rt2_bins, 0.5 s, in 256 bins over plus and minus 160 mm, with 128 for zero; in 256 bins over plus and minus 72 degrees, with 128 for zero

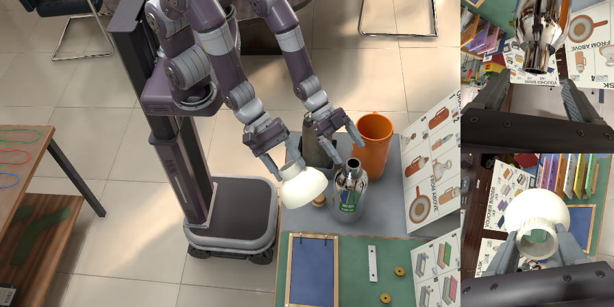R 353 -429 459, 57 -47 -68, -82 -33 -46, 55. L 506 -254 311, 57 -56 -60, 70 71 1, 80. Base. Camera 423 -1042 1344, -20 58 -79, 98 16 -13

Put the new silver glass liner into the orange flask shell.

0 128 128 128 128 128 128 146 133 118 109 127 128 127 38 128 128 128
